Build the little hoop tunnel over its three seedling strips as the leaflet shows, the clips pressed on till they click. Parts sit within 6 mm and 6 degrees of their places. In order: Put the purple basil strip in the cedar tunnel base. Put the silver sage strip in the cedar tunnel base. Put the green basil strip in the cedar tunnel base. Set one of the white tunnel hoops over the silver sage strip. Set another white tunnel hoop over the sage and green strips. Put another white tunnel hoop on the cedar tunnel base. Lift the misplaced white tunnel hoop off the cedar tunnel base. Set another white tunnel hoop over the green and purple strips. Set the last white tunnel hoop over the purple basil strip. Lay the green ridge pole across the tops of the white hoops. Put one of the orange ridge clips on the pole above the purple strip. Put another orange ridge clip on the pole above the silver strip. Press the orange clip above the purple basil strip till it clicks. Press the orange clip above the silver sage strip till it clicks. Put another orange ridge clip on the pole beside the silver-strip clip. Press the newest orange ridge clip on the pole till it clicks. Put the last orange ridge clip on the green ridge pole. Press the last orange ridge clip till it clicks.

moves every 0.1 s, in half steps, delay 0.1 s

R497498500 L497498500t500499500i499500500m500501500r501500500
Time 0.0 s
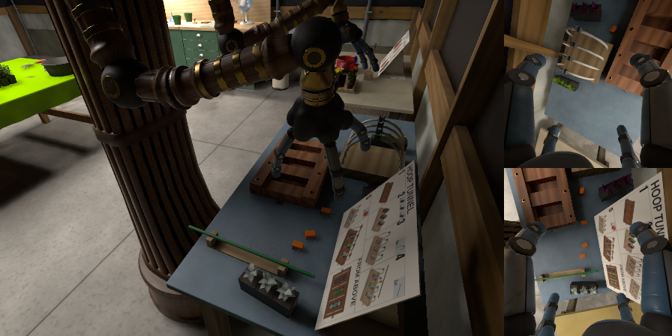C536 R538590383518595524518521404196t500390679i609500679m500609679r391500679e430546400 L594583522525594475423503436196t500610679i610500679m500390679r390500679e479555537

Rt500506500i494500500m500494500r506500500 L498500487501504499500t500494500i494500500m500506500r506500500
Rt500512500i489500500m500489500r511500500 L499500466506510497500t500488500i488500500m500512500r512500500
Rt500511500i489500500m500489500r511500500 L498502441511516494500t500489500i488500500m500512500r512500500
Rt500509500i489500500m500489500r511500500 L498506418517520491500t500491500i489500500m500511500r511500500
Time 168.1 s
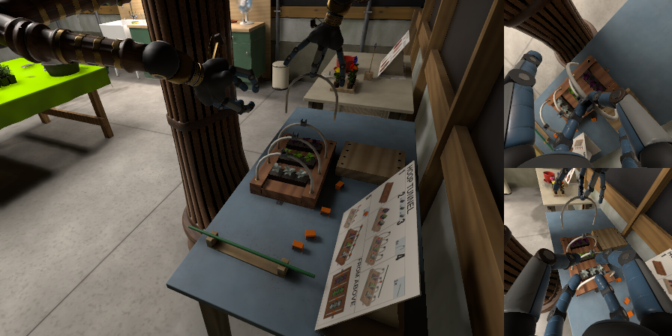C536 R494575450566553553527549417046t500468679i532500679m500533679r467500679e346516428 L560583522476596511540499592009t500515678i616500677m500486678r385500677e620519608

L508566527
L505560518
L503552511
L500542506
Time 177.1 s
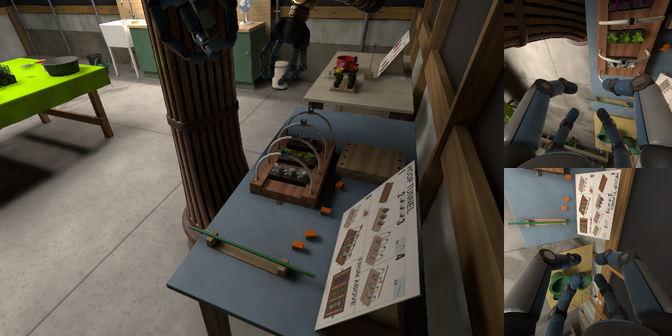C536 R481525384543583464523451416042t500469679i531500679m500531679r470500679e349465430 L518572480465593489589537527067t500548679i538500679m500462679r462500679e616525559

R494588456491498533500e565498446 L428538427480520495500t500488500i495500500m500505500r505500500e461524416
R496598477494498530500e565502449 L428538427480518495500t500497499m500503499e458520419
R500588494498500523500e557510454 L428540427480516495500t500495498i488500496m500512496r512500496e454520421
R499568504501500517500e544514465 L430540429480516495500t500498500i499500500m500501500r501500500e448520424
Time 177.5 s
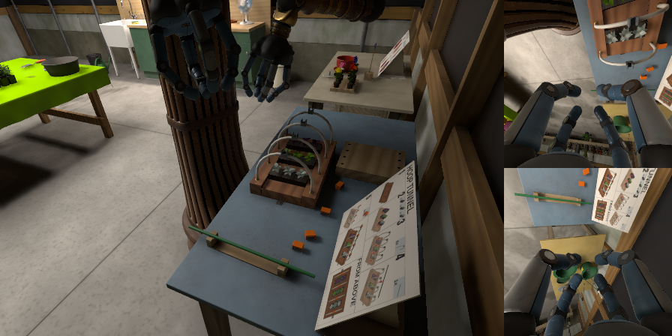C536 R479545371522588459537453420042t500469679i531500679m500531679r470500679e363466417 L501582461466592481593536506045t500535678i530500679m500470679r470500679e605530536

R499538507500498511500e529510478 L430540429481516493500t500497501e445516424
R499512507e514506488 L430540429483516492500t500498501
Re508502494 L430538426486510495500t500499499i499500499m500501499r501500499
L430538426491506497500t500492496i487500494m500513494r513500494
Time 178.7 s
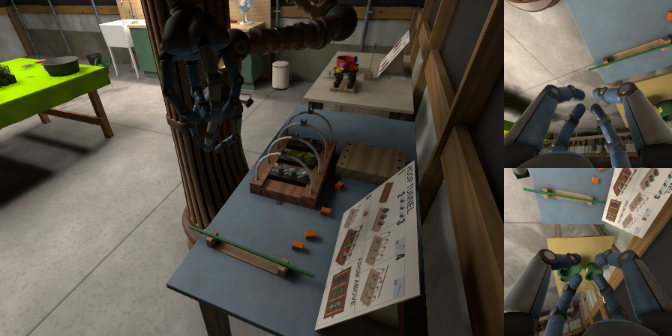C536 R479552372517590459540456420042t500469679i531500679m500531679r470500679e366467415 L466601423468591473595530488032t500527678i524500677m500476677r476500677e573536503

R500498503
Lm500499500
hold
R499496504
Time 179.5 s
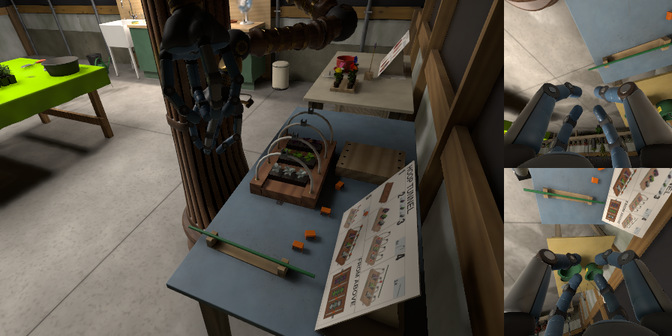C536 R479552372517590459540456420042t500469679i531500679m500531679r470500679e366466415 L466602423468591473595530488039t500529679i529500679m500471679r471500679e573536504

R500482503e501488499 L499482504e497484497
R500464503e501472499 L499464504e497468497
R499450504e501462499 L499452504e497458497
R499448504e501460499 L499452504e497458497
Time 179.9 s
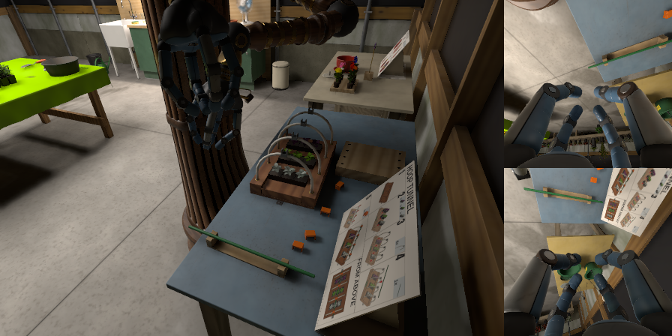C536 R479547372517590459540456420042t500469679i531500679m500531679r470500679e366463415 L466596423468591473595530488039t500529679i529500679m500471679r471500679e573532503

R500454506e503464497 L500456503e497460497
R502460504e503466497 L500460503e499462499
R500464503e503468497 L500464503e499464499
R500472503e503472494 L500472503e497468500
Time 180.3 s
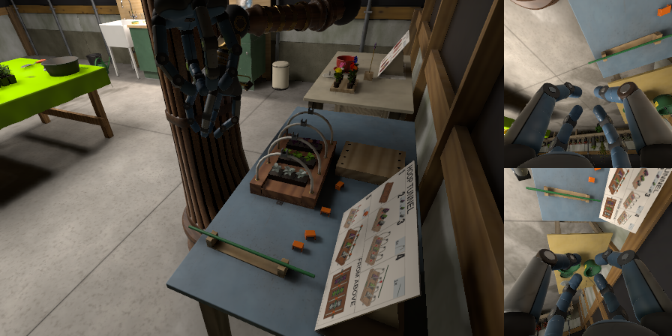C536 R479537372517590459540456420042t500469679i531500679m500531679r470500679e366454415 L466587423468591472595530488039t500529679i529500679m500471679r471500679e573523503

Re504486493 Le496480502
hold
hold
R500496503
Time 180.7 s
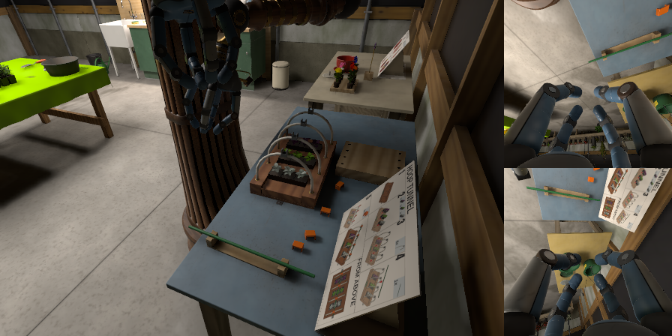C536 R479535372517590459540456420042t500469679i531500679m500531679r470500679e366450415 L466585423468591473595530488039t500529679i529500679m500471679r471500679e573519504

hold
hold
B501495504
B503487511
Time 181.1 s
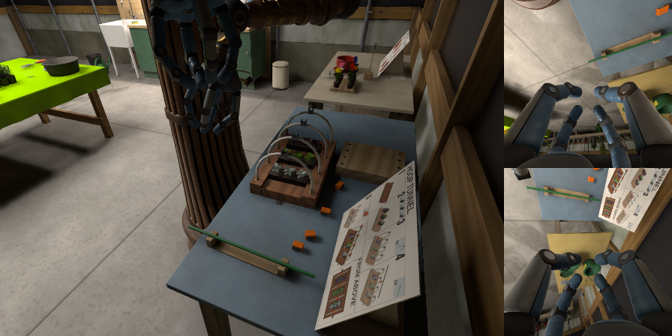C536 R479535372517590459540456420042t500469679i531500679m500531679r470500679e366449415 L466585423468591473595530488039t500529679i529500679m500471679r471500679e573519504

B504479519
B506472525
L499500499 B508465530
B510459535
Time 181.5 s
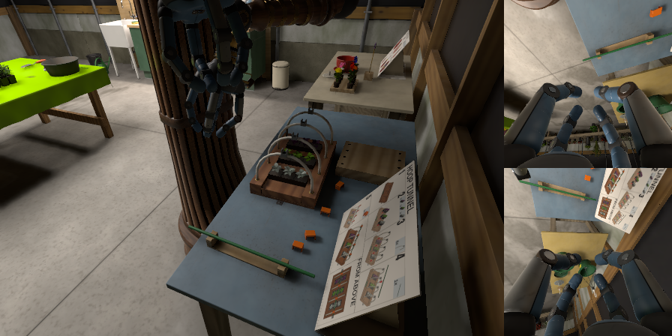C536 R485535365519590460545456422042t500469679i531500679m500531679r470500679e369450403 L469585415470591471595530494039t500529679i529500679m500471679r471500679e571519502

B510455539
R502496507 B511453541
B512452543
B512452543
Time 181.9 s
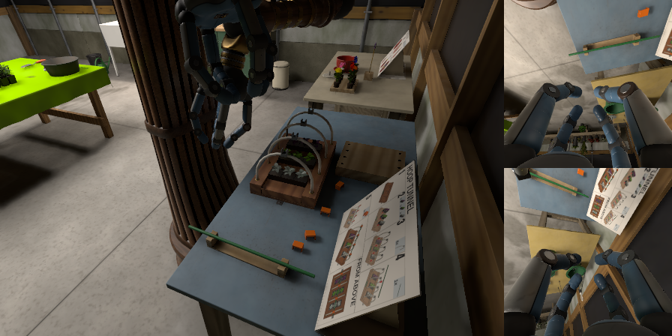C536 R498535352524590463554456428042t500469679i531500679m500531679r470500679e378450378 L476585400474591467595530506039t500529679i529500679m500471679r471500679e567519500

B511453541
B510456539
B509460535
B507465530
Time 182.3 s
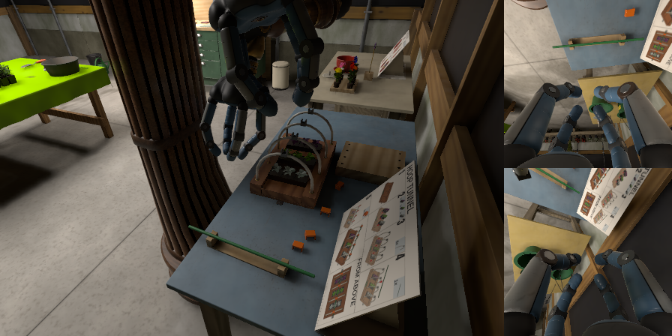C536 R513535341528590466563456435042t500469679i531500679m500531679r470500679e391449352 L486585386478591464594530518039t500529679i529500679m500471679r471500679e564519497

B506472524
B504480518
B503488511
hold
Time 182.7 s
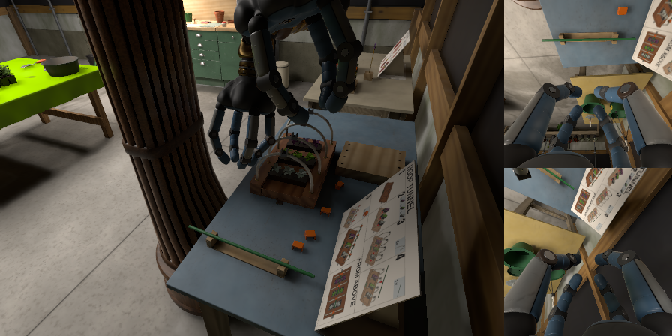C536 R521535336530590468567456440042t500469679i531500679m500531679r470500679e401449335 L491585379480591463592530524039t500529679i529500679m500471679r471500679e561519494

hold
hold
hold
hold
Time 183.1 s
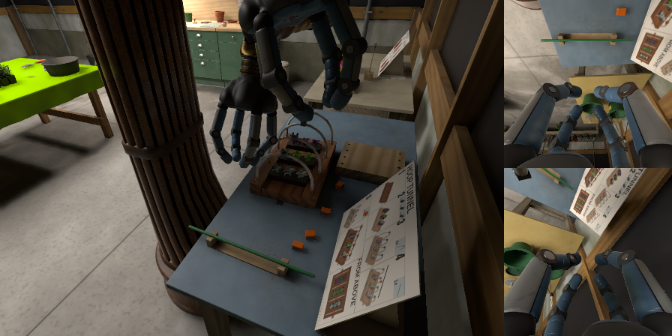C536 R522534337530590468567456440042t500469679i531500679m500531679r470500679e401449335 L491584380480591463592530524039t500529679i529500679m500471679r471500679e561519494

hold
hold
hold
hold
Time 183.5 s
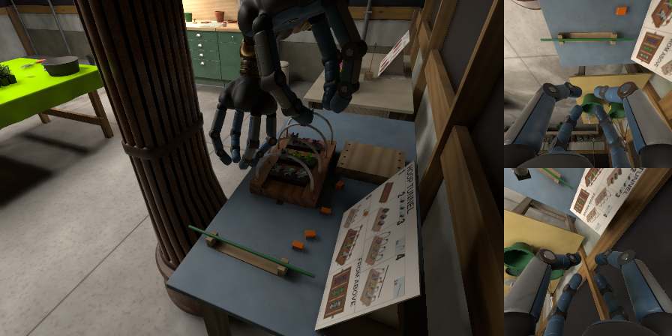C536 R522535336530590468567456440042t500469679i531500679m500531679r470500679e401450335 L491585379480591463592530524039t500529679i529500679m500471679r471500679e561519494

L499518504
L497542503500500497500
L496568502497498492500
L497586503495496487500e480534495
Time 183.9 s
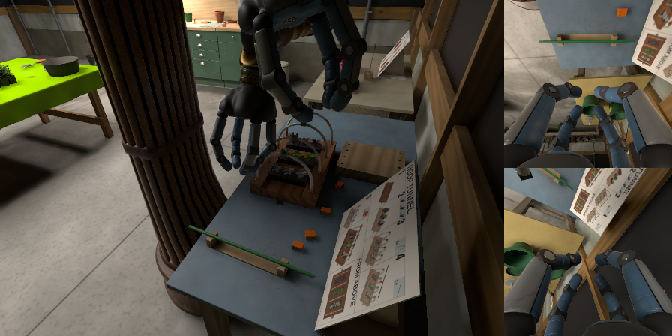C536 R522535337530590468567456440042t500469679i531500679m500531679r470500679e401449335 L491591379482591463593528524039t500529679i529500679m500471679r471500679e560521494

L495598506494496483500
L496600504492496482500
L496600504495496487500
R499498504 L496600504e469544498
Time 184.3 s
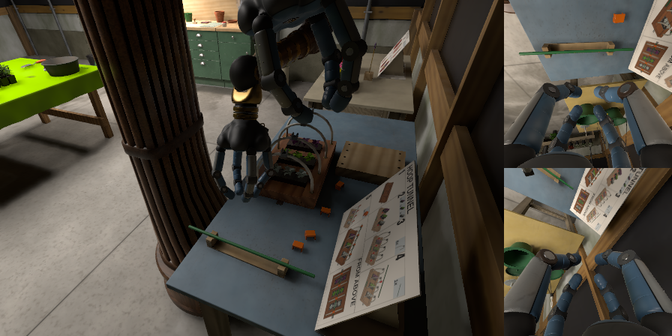C536 R522535336530590468567456440042t500469679i531500679m500531679r470500679e401449335 L491612379493591459595519525039t500529679i529500679m500471679r471500679e555530493

L499602504502500504500e473540502
L500600503502502513500e475542506
L500600503503504517500e472542507
L501596501503504517500e469538501
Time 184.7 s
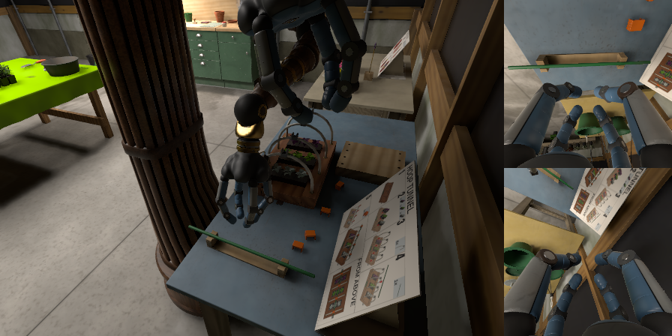C536 R522535336530590468567456440042t500469679i531500679m500531679r470500679e401450335 L490638379486591461594525525039t500529679i529500679m500471679r471500679e547541494

L500582503502502513500e469532498
L500562503
L500532503
hold
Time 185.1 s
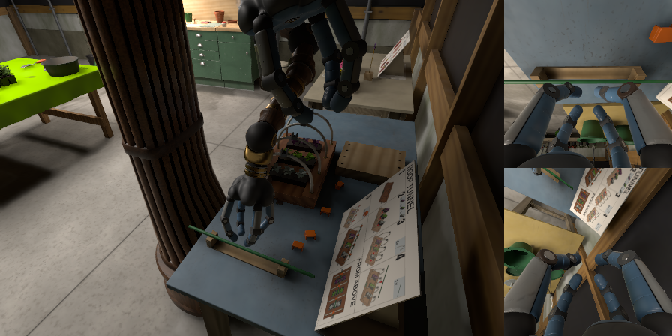C536 R522535336530590468567456440042t500469679i531500679m500531679r470500679e401449335 L490651379480591463592530524039t500529679i529500679m500471679r471500679e543546494

L499498504
L499498504500500500500
hold
hold
L499518501
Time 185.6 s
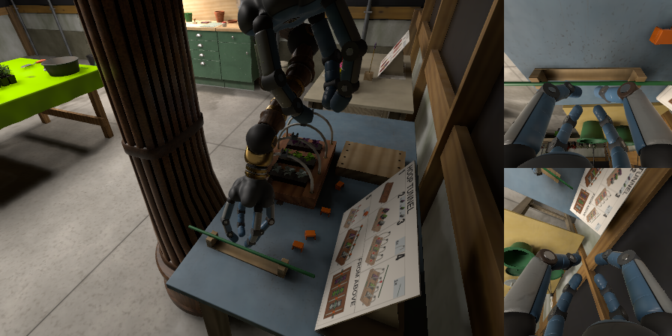C536 R522535336530590468567456440042t500469679i531500679m500531679r470500679e401449335 L490652379481591462592530524039t500529679i529500679m500471679r471500679e542547494

L499538501t500497500i497500500m500503500r503500500
L497546503t500491500i491500500m500508500r509500500
L500542503t500488500i488500500m500512500r512500500
L499532504t500487500i487500500m500512500r513500500
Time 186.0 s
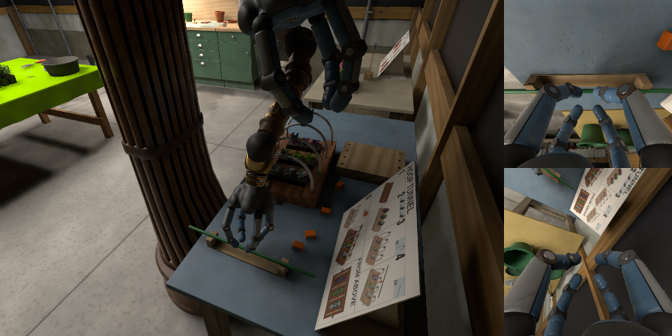C536 R522535336530590468567456440042t500469679i531500679m500531679r470500679e401449335 L490658379480591463592530524033t500526679i526500679m500473679r474500679e539550493

L500522503t500498499i496500499m500503499r504500499
L500510503t500495497i491500495m500508495r509500495
Lt500495496i492500494m501510494r509502494
L500504503i492499495m502510495r510503494
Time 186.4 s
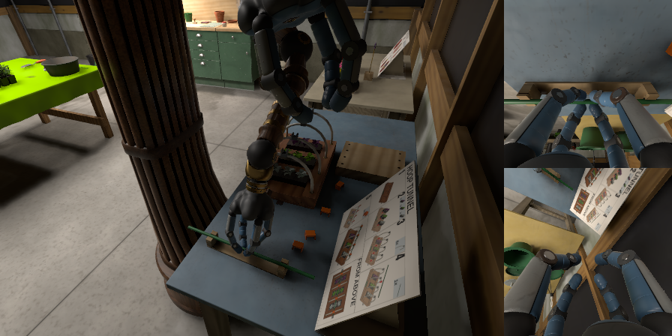C536 R522535336530590468567456440042t500469679i531500679m500531679r470500679e401449335 L490663379480590462592530524016t500517678i517500679m499481679r482498679e536552493

Lt500495497i492499496m502511495r511503494
Lt500494497i492498496m502511494r512504494
Lt500493496i491498495m502512493r513504493
L499500504i489498494m502513492r514504492
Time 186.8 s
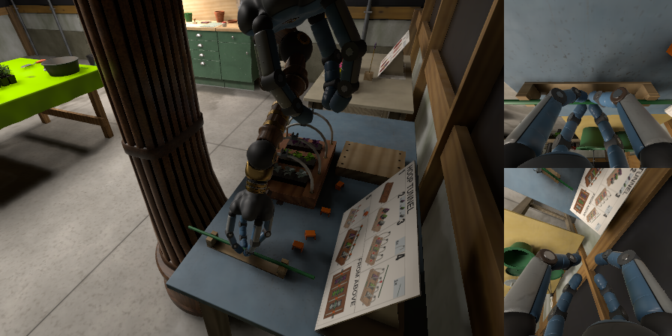C536 R522535336530590468567456440042t500469679i531500679m500531679r470500679e401450335 L490664379480590462592530524014t500516678i515501677m499483678r483498678e536552493

L500488503t500492495i488497493m503514492r515504491e504490493
L499470501500498500500t500491495i487497493m503515492r516504491e513484495
L499448501500492500500t500490494i486496492r517504490e521484504
L499430507500486500500t500494497i492496495m503510495r512505494e527484512
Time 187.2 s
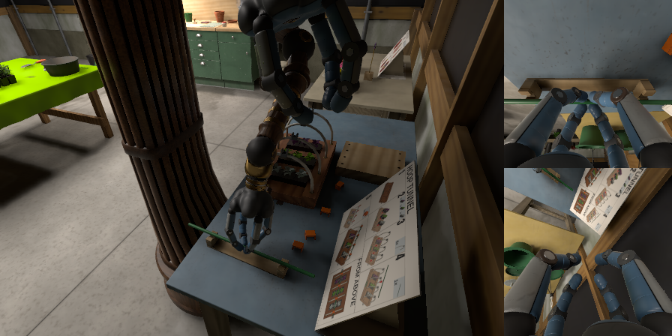C536 R522535336530590468567456440042t500469679i531500679m500531679r470500679e401450335 L490658378482591462592530527012t500515677i515501677m499484677r484498678e539550494

L502412516500478500500t500493496i491495495r513505493e533484523
L508400524500474500500t500492496i489495494m503513493r515505492e538484530
L514398535500470500500t500490494i487495492m503514491r517505490e538488538
L518404548501468501500i486495492m503515491e537492546
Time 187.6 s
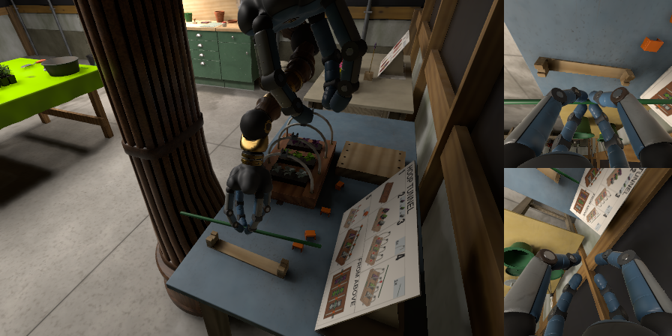C536 R522535336531590468567456440042t500469679i531500679m500531679r470500679e401449335 L492640382488590459586530541013t500516678i515501677m499484677r483499678e545548499

L526418563501468501500r517506489e533498556
L531432575500468500500e530506564
L537448587501466499500e523512574
L538460594503464500500e518516580
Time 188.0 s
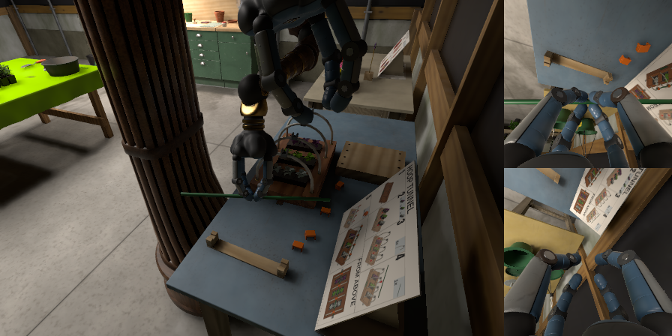C536 R522535336531590468567456440042t500469679i531500679m500531679r470500679e401450335 L499623396498590457574531560012t500516677i515501677m499484677r484499677e553547512

L541468596501464501500e512518583
L543476598501464499500t499490494i487494492m504515492r517507490e508518585
L543478598501464499500e504516581
L543476598503462500500e501514581
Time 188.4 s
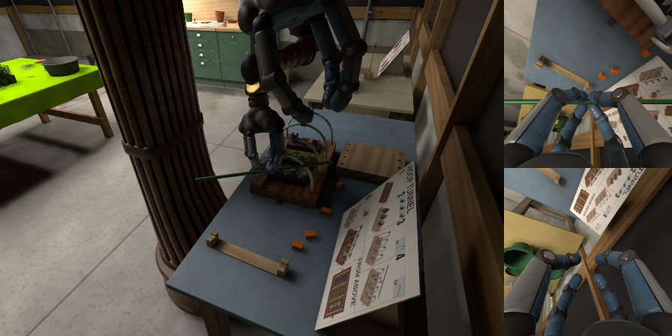C536 R522535336531590468567456440042t500469679i531500679m500531679r470500679e401450335 L508617416509590458555531578012t500516677i515501677m499484677r484499677e557552532

L543476598503462500500e498512578
L543476598503462500500t499490494i487493492m505515491r517508489e495508578
L541476599503462500500e494506577
L543476598501464499500
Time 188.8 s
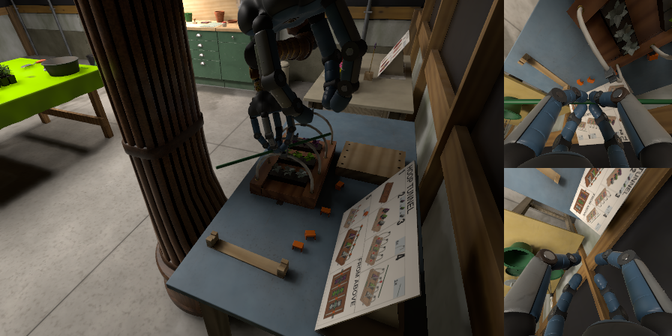C536 R522535336531590468567456440042t500469679i531500679m500531679r470500679e401450335 L519611437520590462530531590012t500516677i515501677m499484677r484499677e557554551

L543476598501464499500
L543476598503464500500
L544476599503464500500t499489494i487492493r517509490
L544478599503466500500
